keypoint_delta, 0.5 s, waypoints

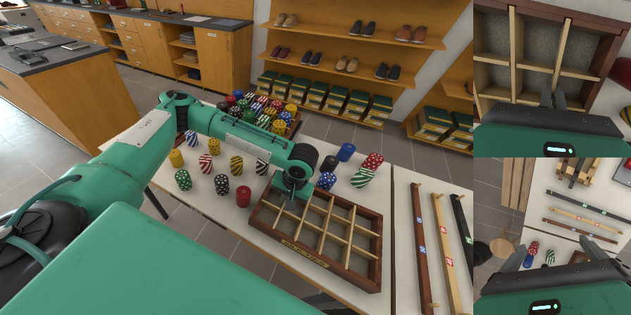R 660 301 321, -1 100 0, -4 0 -100, 110. L 162 533 281, 1 100 -1, -86 1 51, 5. Base. Camera 563, 0 74 67, 100 0 0

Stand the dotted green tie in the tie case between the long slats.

R500500500500500500500500500 L501500500443500533554499468 B500500500
